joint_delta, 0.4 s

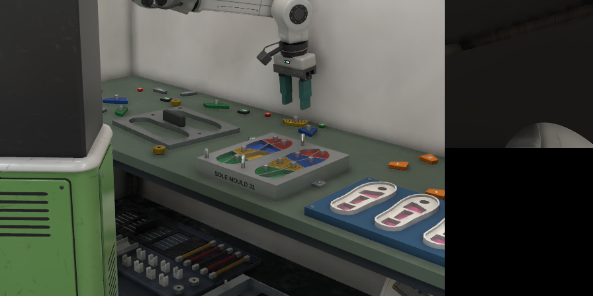R joints 12 55 78 60 -51 -75 -23, 724 -434 60, 9 -10 -99, -73 -68 0, 48. Torso joints 468. Base. Camera -972 -242 531, 94 -1 -33, 0 -100 1

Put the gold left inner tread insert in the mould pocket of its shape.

R502497500494504507501500 B500500500
